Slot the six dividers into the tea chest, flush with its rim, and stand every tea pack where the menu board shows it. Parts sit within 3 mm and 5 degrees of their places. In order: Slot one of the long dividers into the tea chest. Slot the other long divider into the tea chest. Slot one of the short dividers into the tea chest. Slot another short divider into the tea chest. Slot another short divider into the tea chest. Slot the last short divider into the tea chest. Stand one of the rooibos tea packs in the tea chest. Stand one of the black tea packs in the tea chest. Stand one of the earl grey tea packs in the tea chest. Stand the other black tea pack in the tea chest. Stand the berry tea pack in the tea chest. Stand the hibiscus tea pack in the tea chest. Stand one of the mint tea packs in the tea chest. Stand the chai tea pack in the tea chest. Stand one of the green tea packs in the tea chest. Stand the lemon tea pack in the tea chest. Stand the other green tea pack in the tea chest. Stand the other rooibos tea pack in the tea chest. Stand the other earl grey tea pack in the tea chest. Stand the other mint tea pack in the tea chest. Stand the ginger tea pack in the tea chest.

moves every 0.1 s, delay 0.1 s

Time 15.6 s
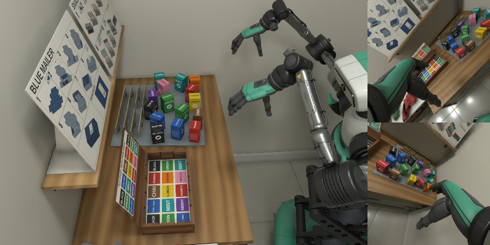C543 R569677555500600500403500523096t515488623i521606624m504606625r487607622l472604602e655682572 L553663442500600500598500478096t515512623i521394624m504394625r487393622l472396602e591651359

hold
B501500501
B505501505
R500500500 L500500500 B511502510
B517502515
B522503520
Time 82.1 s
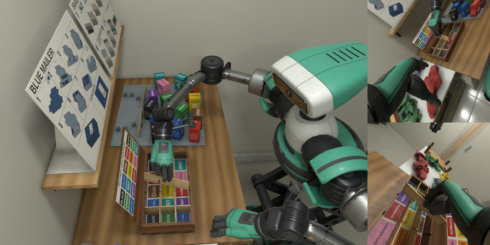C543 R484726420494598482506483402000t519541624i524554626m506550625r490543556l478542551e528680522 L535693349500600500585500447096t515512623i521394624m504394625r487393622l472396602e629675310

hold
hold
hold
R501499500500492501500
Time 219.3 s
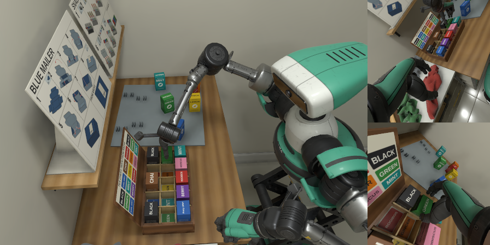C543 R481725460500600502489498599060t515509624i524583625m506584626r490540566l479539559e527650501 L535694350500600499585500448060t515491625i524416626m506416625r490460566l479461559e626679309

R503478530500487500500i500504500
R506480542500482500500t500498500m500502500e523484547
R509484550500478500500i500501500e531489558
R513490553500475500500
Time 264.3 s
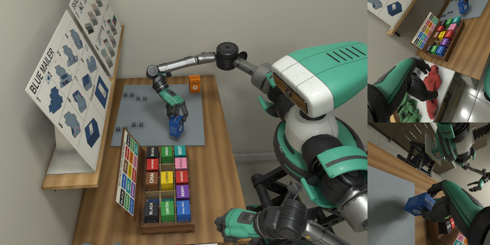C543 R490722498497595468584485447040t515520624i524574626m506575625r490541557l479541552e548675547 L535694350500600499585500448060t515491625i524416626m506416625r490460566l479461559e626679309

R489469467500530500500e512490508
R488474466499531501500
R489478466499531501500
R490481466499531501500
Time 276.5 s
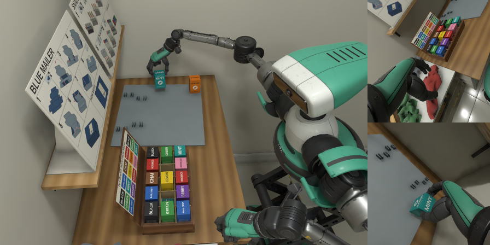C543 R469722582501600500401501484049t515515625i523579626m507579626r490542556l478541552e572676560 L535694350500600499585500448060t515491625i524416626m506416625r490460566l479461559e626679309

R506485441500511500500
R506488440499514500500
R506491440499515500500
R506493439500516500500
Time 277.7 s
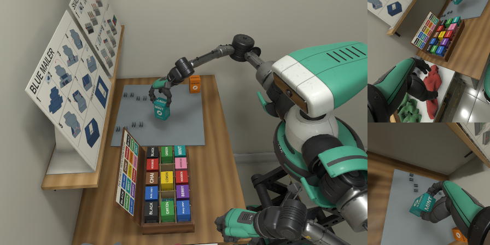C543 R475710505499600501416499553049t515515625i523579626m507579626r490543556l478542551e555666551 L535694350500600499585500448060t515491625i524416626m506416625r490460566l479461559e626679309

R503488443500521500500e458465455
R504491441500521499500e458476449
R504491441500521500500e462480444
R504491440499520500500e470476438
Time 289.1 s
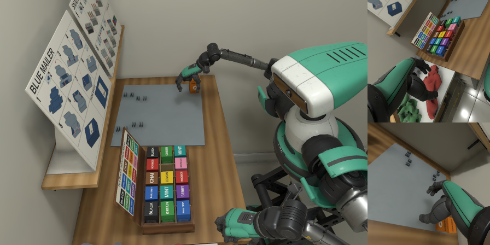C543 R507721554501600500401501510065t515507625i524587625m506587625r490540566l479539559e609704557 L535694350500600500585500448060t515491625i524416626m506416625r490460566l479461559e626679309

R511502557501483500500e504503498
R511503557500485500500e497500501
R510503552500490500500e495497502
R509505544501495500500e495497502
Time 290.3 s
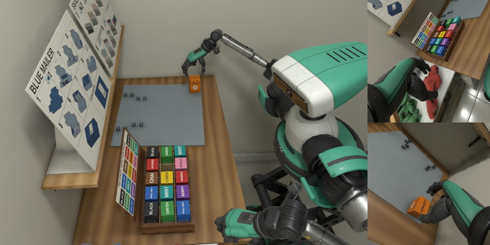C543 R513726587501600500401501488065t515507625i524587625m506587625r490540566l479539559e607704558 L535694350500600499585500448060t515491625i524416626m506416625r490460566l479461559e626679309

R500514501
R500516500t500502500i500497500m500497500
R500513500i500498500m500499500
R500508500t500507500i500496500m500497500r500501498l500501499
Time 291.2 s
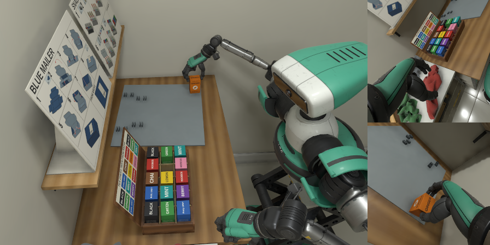C543 R513733587501600500401501488057t515511625i524583625m506583625r490541566l479539560e609705557 L535694350500600499585500448060t515491625i524416626m506416625r490460566l479461559e626679309

Ri500495500m500495500
Rt500501500i500499500m500499500
Rt500506499i499498500m500498499r500500499l501500498
Rt500511499i499496500m500497499r500500497
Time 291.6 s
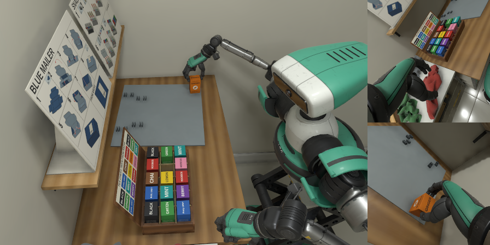C543 R513733587501600500401501488051t515513625i524579625m506579625r490541566l479539560e609705557 L535694350500600499585500448060t515491625i524416626m506416625r490460566l479461559e626679309

Rl501500497
Rt501511499i500494499m500494499r500500497
Rr500500497l501500497
Ri500494499r500500497
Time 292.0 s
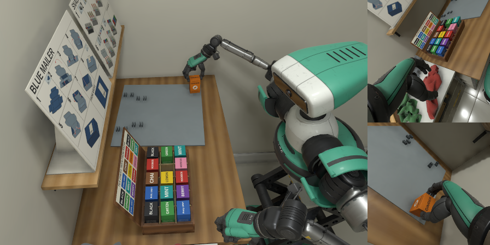C543 R513733587501600500401501488049t515514625i524578625m506579625r490540562l479539556e609705557 L535694350500600499585500448060t515491625i524416626m506416625r490460566l479461559e626679309

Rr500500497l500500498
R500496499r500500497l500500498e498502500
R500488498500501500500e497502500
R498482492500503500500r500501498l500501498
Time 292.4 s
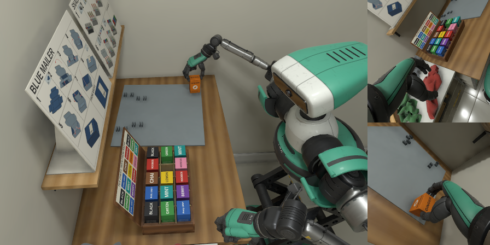C543 R513731587501600500401501489049t515514625i524578625m506578625r490540558l479539553e608706557 L535694350500600499585500448060t515491625i524416626m506416625r490460566l479461559e626679309

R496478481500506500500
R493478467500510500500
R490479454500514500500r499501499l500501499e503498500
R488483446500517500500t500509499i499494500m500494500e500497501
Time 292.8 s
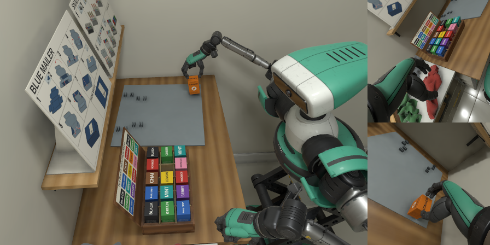C543 R510721574501600500400501503036t516523624i524574625m506574624r490541557l479541552e610704557 L535694350500600499585500448060t515491625i524416626m506416625r490460566l479461559e626679309

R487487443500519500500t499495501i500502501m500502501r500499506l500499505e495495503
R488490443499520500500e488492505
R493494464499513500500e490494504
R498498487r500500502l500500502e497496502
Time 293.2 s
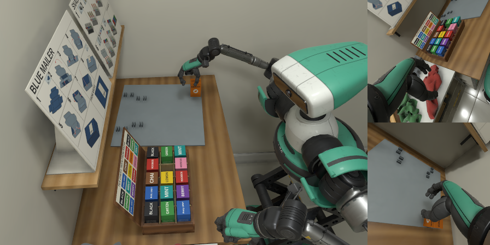C543 R506717553500600501404500527042t515519625i524575626m506576625r490540563l478540557e606702558 L535694350500600499585500448060t515491625i524416626m506416625r490460566l479461559e626679309

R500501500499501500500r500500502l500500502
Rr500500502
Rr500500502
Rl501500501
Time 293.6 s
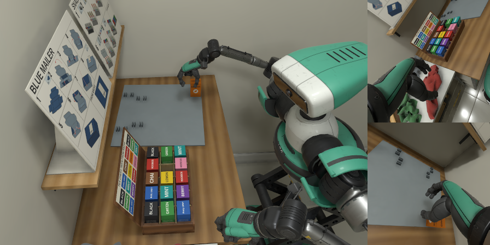C543 R506717553500600500404500528043t515518625i524576626m506576625r490540565l478540559e607701559 L535694350500600499585500448060t515491625i524416626m506416625r490460566l479461559e626679309

R501498500500499500500t500497500i500503500m500503500
R503494501500495500500t500494500i500506500m500506500
R507489503500490500500
R512487506500483500500
R517488510500477500500e506508496
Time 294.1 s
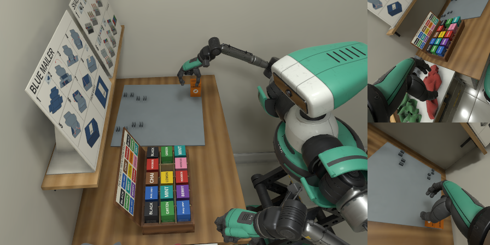C543 R508714553500600500402500518053t515513625i524581626m506581625r490540566l479539559e608702558 L535694350500600499585500448060t515491625i524416626m506416625r490460566l479461559e626679309

R519490514500473500500e504509496
R518492517500471500500e500505498
R515494518500470500500e495499501
R513496518500470499500e492496503
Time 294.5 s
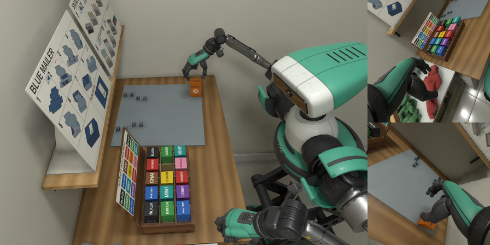C543 R515710559500600500402500478054t515512625i524581626m506582625r490540566l479539559e609705557 L535694350500600499585500448060t515491625i524416626m506416625r490460566l479461559e626679309

R510497519500470499500e487493505
R507498521500470500500
R502501521500470500500e484478509
R498503521501470500500e480473510
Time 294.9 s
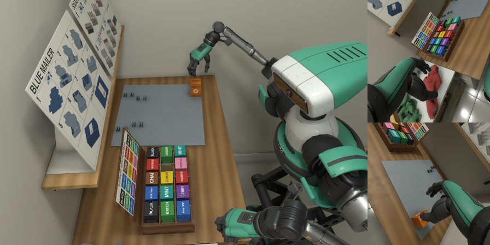C543 R519709568501600500422500438054t515512625i524581626m506582625r490540566l479539559e603699560 L535694350500600499585500448060t515491625i524416626m506416625r490460566l479461559e626679309

R494506520501470500500
R492510519501470500500
R492514517501470499500
R493519514501471499500
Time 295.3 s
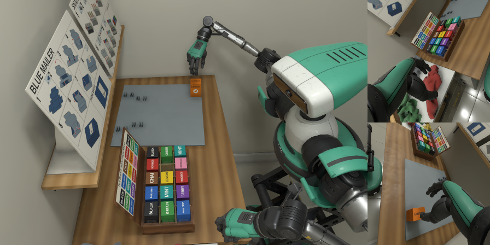C543 R517713576501600500456501410054t515512625i524581626m506582625r490540566l479539559e591688563 L535694350500600499585500448060t515491625i524416626m506416625r490460566l479461559e626679309

R496522509500473500500
R498522505500477501500
R500519503501483500500
R500514501501489500500
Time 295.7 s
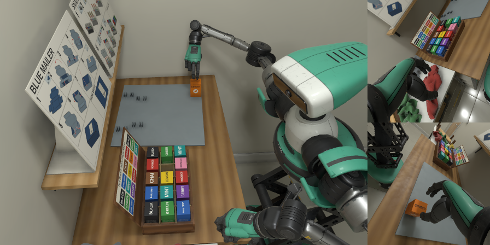C543 R515722580502600501492501400054t515512625i524581626m506582625r490540566l479539559e582682562 L535694350500600499585500448060t515491625i524416626m506416625r490460566l479461559e626679309

R500507500500495500500
hold
hold
R501505501
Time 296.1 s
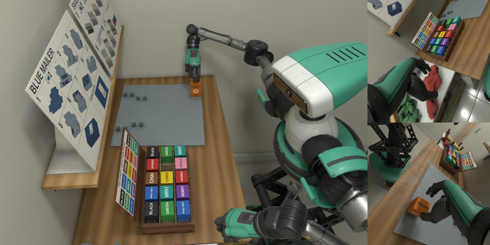C543 R515724580502600501499501400054t515512625i524581626m506582625r490540566l479539559e581682562 L535694350500600499585500448060t515491625i524416626m506416625r490460566l479461559e626679309

R501512501
R501516501
R500516500t500503500i500497500m500497500
R500513500500500501500t500505500i500498500m500498500
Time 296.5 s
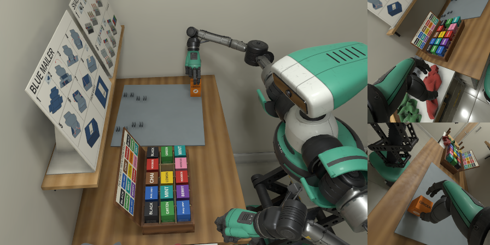C543 R516729580502600501499501400054t515512625i524581626m506582625r490540566l479539559e581682562 L535694350500600499585500448060t515491625i524416626m506416625r490460566l479461559e626679309

R500508500t501510499i500496499m500496499r500500498l500500498
Rt500502500i500499500m500499500r500500501l500499500
R500500500t500498500r500500501
Rt500501500i500498500m500498500
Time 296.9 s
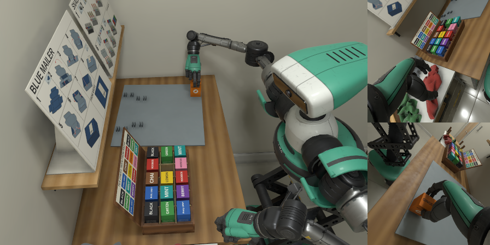C543 R516733580501600501499501400045t515519624i524578625m506579625r490540565l479539559e581682562 L535694350500600499585500448060t515491625i524416626m506416625r490460566l479461559e626679309

Rt500504500i500495500m500495500l500500501
Ri500495500
Rt500499500i500498500m500495500
Rt500504500m500499500
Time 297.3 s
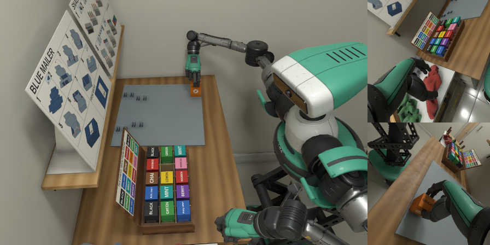C543 R516732580501600501499501400042t515518625i524575626m506575625r490540566l479539560e581682562 L535694350500600499585500448060t515491625i524416626m506416625r490460566l479461559e626679309

Rt500509498i500497499m500499499r500500498l500501498
Rt501513498i500496499m500498499r500500497l501500497
Rt501510498m500496499l501501497
Rt501510498i499494499m500494499r500500497l501501497
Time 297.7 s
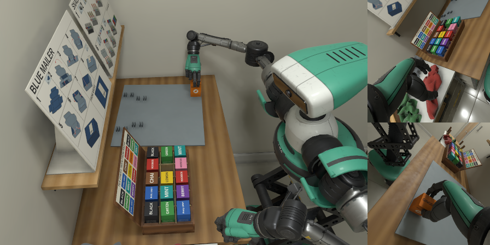C543 R515733580501600501499501400040t515521624i524575625m506576625r490540564l479539557e581682562 L535694350500600499585500448060t515491625i524416626m506416625r490460566l479461559e626679309

Rr500500497
Rr500500497l500500498
R500499500r500500497l500500498
R500493499
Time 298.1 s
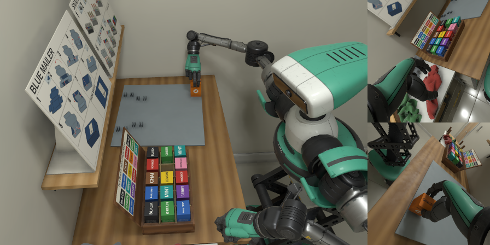C543 R516732580501600501499501400039t515521624i523575625m506575625r491540560l479540554e581682562 L535694350500600499585500448060t515491625i524416626m506416625r490460566l479461559e626679309

R499485496r500501497l500501498
R497480488500502500500
R495477477500505500500
R492477464500509500500r499501499l500501499
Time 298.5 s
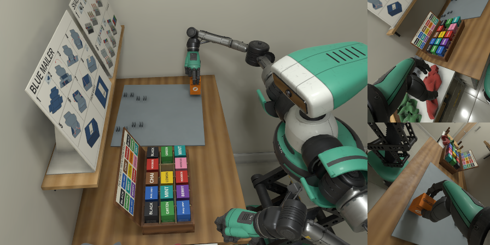C543 R514725575501600501496501400039t515521624i523575625m506575625r491541557l479541552e584683562 L535694350500600499585500448060t515491625i524416626m506416625r490460566l479461559e626679309

R489478453500513500500e515514500
R488482446499516500500
R488486444499517500500r500501499l500500499
R489491443499519500500
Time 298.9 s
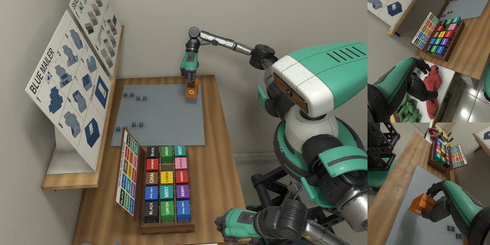C543 R509717553501600502474502403039t515521624i523575625m506575625r490542557l478542551e590688563 L535694350500600499585500448060t515491625i524416626m506416625r490460566l479461559e626679309

R488493442499520500500
R487494442499521500500
R486494443499522501500e501501500
R485493443499523501500e495499500
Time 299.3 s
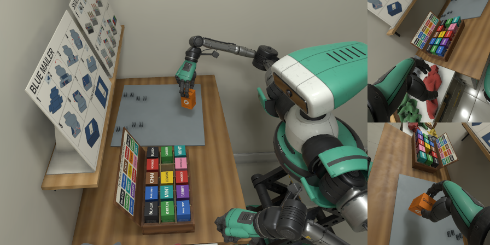C543 R503714529501600502446502416039t515521624i523575625m506575625r490542556l478542551e592689563 L535694350500600499585500448060t515491625i524416626m506416625r490460566l479461559e626679309

R485490443499523501500e487493500
R484487444499523501500
R483487445499522501500
R483485444499522501500
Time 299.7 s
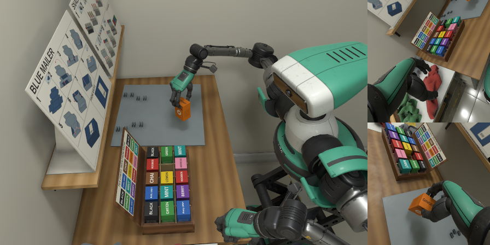C543 R496709505500600501421501438039t515521624i523575625m506575625r490542556l478542551e584683562 L535694350500600499585500448060t515491625i524416626m506416625r490460566l479461559e626679309

R484486444499522500500
R484488444499521500500
R485489444499521501500e452461477
R487492443500520501500
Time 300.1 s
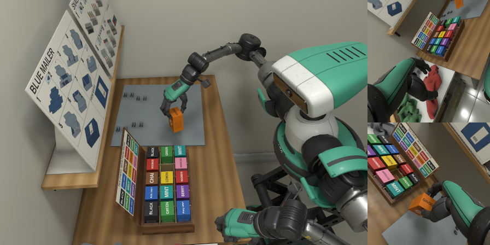C543 R489704481500600500406500465039t515521624i523575625m506575625r490542556l478542551e565668556 L535694350500600499585500448060t515491625i524416626m506416625r490460566l479461559e626679309

R489495443500518501500
R490500442499517501500
R490502443499515501500e458471451
R492505448499510500500e466477453
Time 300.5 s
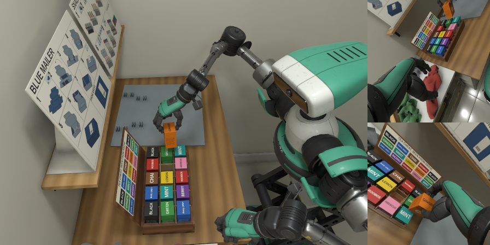C543 R484703457499600501401499490039t515521624i523575625m506575625r490542556l478542551e545654538 L535694350500600499585500448060t515491625i524416626m506416625r490460566l479461559e626679309

R495508456500506500500e474486460
R497510470e482495471
R498510482499501501500e490500485
R499506493
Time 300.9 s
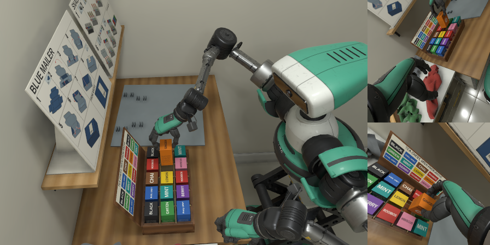C543 R482707442498600501400498495039t515521624i523575625m506575625r490542556l478542551e536650525 L535694350500600499585500448060t515491625i524416626m506416625r490460566l479461559e626679309

hold
R501500500
hold
R500501500
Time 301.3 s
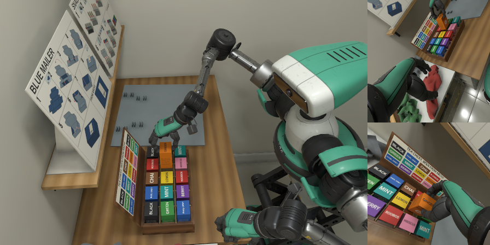C543 R482708442498600500400498495039t515521624i523575625m506575625r490542556l478542551e536650524 L535694350500600499585500448060t515491625i524416626m506416625r490460566l479461559e626679309

R501505500501500500500
R501510500502500501500
R501517500
R501522500
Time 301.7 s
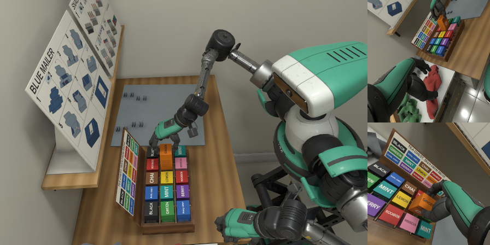C543 R483712442497600502400497495039t515521624i523575625m506575625r490542556l478542551e535652524 L535694350500600499585500448060t515491625i524416626m506416625r490460566l479461559e626679309

R500518500
R500512500
R500507500
R500505500
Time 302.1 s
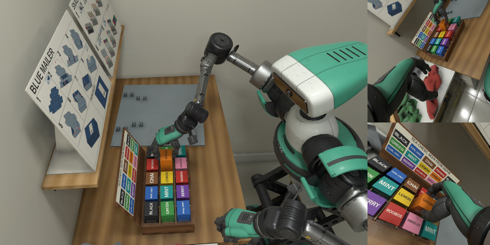C543 R483718442497600502400497495039t515521624i523575625m506575625r490542556l478542551e533654523 L535694350500600499585500448060t515491625i524416626m506416625r490460566l479461559e626679309

R500504500
R500504501e500499499
R501506501e500499499
R500507500
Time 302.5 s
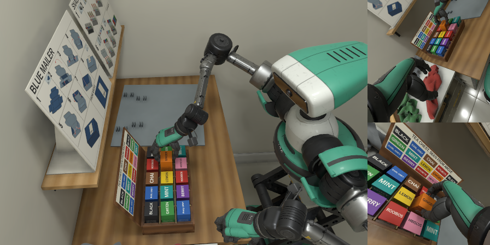C543 R483720442497600502400497495039t515521624i523575625m506575625r490542556l478542551e533654523 L535694350500600499585500448060t515491625i524416626m506416625r490460566l479461559e626679309

R500510500
R499511500
R499511500
R499508500t500507499i500496500m500496499
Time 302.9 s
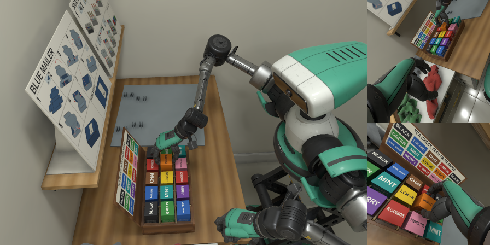C543 R482725442497600502400497495039t515521624i523575625m506575625r490542556l478542551e532656523 L535694350500600499585500448060t515491625i524416626m506416625r490460566l479461559e626679309

R500504500t500502500i500499500m500499500
Rt500499500i500501500m500501500
Rt500499500m500501500
Rt500499500i500502500m500502500
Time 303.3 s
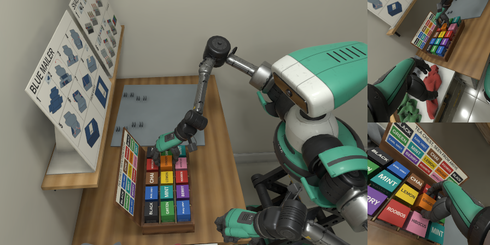C543 R482726442497600502400497495042t515519624i524576625m506576625r490542556l478542551e532657523 L535694350500600499585500448060t515491625i524416626m506416625r490460566l479461559e626679309

Rt500498500i500503500m500503500
Rt500497500
Rt500498500i500501500
Ri500499500
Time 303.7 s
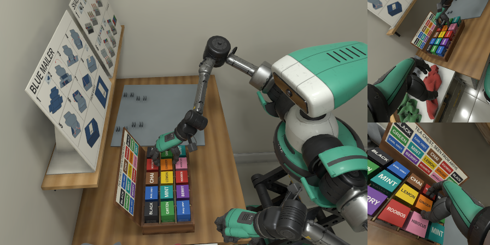C543 R482726442497600502400497495047t515517624i524579625m506579625r490542556l478542551e532657523 L535694350500600499585500448060t515491625i524416626m506416625r490460566l479461559e626679309

Rt500499500i500499500
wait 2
R499497495499500498500t500506500i500495500m500494500r500498510l501497509
R497494491499500497500t500511500i500489500m500488500
R498495493t500511500i500488500m500488500
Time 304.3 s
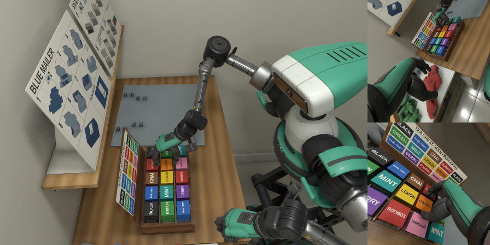C543 R482726441499600501400499495041t515519624i524575625m506576626r490541561l479539556e531657521 L535694350500600499585500448060t515491625i524416626m506416625r490460566l479461559e626679309

Rt500511500i500488500m500488500
Rt500502499i500499499m500498499
Rt500506498i500497499m500496498r500500498l500501498
Rt500502500i500497500m500497500r500499500l500501500
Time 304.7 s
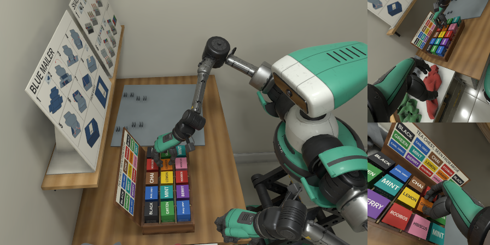C543 R482725440500600501400500495020t515530624i524564625m506564625r490540566l479539560e531657521 L535694350500600499585500448060t515491625i524416626m506416625r490460566l479461559e626679309

Rt500501501i500497501r500500501
Rt500501501i500498501r500500501l500500501
Rt500502500i500499500m500498500
R500501500t500501500m499500500
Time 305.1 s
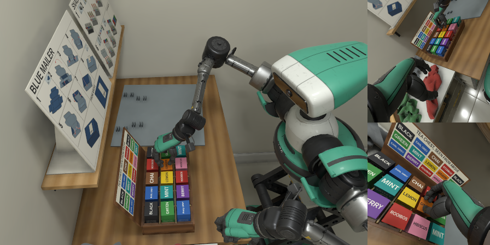C543 R482725440500600501400500495013t515533624i524561626m506561625r490540566l478539560e531657521 L535694350500600499585500448060t515491625i524416626m506416625r490460566l479461559e626679309

R500502500m500501500
R500503500m500501500
R500505500
R500506500
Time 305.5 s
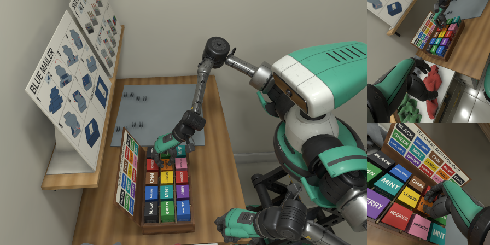C543 R481726439500600501400500495013t515533624i524560625m506561625r490540566l478539560e531657521 L535694350500600499585500448060t515491625i524416626m506416625r490460566l479461559e626679309

hold
R500499500
R500499500
hold
